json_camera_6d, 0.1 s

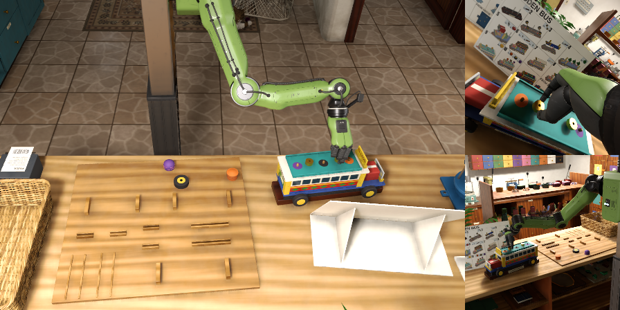R 344 6 1418, -5 71 71, 11 71 -70, 9, tips 10 31 124, 15 65 125, 7 44 69, -10 41 62. Base. Camera 1172, 4 -70 -72
{"arm": {"position": [0.344, 0.006, 1.418], "rotation": [0.993, -0.047, 0.111, 0.111, 0.706, -0.699], "gripper": 0.009, "thumb": [0.010, 0.031, 0.124], "index": [0.015, 0.065, 0.125], "middle": [0.007, 0.044, 0.069], "ring": [-0.010, 0.041, 0.062]}, "base": [0.000, 0.000, 0.000]}

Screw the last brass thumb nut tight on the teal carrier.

{"arm": {"position": [0.345, 0.005, 1.418], "rotation": [0.993, -0.048, 0.106, 0.109, 0.707, -0.698], "gripper": 0.017, "thumb": [0.017, 0.026, 0.125], "index": [0.014, 0.070, 0.125], "middle": [0.007, 0.044, 0.068], "ring": [-0.010, 0.041, 0.062]}, "base": [0.000, 0.000, 0.000]}
